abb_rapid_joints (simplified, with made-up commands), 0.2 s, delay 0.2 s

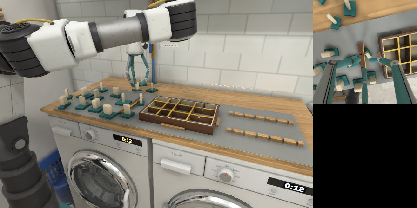R joints 110 57 -104 102 -81 89 -4, 494 -242 127, 0 1 -100, -67 -74 0, 32, tips 0 -23 200, 19 11 199, -20 11 199. Torso joints 339. Base. Camera -274 -678 427, 83 36 -43, 39 -92 -2
MoveAbsJ [110.2,57.5,-103.7,102.5,-80.6,89.1,-4.3], v10, fine, tool0;
g_MoveTo 32.5;
Set_thumb [0.0,-23.1,199.7];
Set_index [18.8,11.0,198.9];
Set_middle [-20.2,11.2,199.3];
Set_torso [338.7];
Set_base [0.0,0.0,0.0];

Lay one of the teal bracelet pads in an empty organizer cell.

MoveAbsJ [108.8,58.0,-106.0,100.8,-82.4,86.0,15.7], v80, fine, tool0;
g_MoveTo 33.0;
Set_thumb [0.0,-23.0,199.8];
Set_index [19.2,11.1,199.0];
Set_middle [-20.1,11.0,199.4];
Set_torso [337.5];
Set_base [0.0,0.1,0.0];
